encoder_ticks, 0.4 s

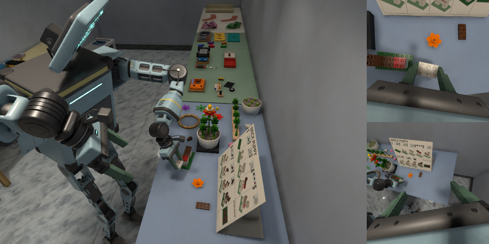R joints -15 142 35 88 -31 56 -24, 528 -245 1324, 40 41 -82, 71 -70 0, 110. L joints 94 30 -115 111 -133 69 101, 449 128 880, 41 3 -91, 9 -100 0, 47. Torso joints 505. Base. Camera 855 -510 1753, -39 67 -63, 88 47 -3
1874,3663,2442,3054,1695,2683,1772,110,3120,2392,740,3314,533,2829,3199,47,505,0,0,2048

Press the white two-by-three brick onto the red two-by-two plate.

1873,3663,2442,3053,1695,2683,1772,110,3123,2502,717,3360,508,2814,3208,37,505,0,0,2048
